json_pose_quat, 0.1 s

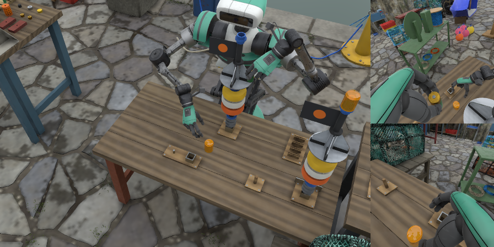R 552 -17 166, -13 49 -86, 97 26 0, 67, tips 14 6 125, 24 88 126, 6 88 125, -10 40 66, -21 39 59. L 481 177 549, -15 -38 -91, -94 35 1, 19, tips 15 -28 125, 24 -62 126, 6 -62 126, -10 -43 56, -22 -42 51. Base. Camera 1598 433 1523, -58 -30 -76, -44 90 -2
{"right": {"position": [0.552, -0.017, 0.166], "rotation": [0.208, -0.587, -0.766, -0.159], "gripper": 0.067, "thumb": [0.014, 0.006, 0.125], "index": [0.024, 0.088, 0.126], "middle": [0.006, 0.088, 0.125], "ring": [-0.010, 0.040, 0.066], "little": [-0.021, 0.039, 0.059]}, "left": {"position": [0.481, 0.177, 0.549], "rotation": [0.172, 0.556, -0.805, 0.116], "gripper": 0.019, "thumb": [0.015, -0.028, 0.125], "index": [0.024, -0.062, 0.126], "middle": [0.006, -0.062, 0.126], "ring": [-0.010, -0.043, 0.056], "little": [-0.022, -0.042, 0.051]}, "base": [0.000, 0.000, 0.000]}

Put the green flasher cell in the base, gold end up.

{"left": {"position": [0.451, 0.158, 0.601], "rotation": [0.178, 0.536, -0.817, 0.115], "gripper": 0.004, "thumb": [0.016, -0.044, 0.121], "index": [0.023, -0.055, 0.124], "middle": [0.006, -0.054, 0.123], "ring": [-0.011, -0.043, 0.056]}}
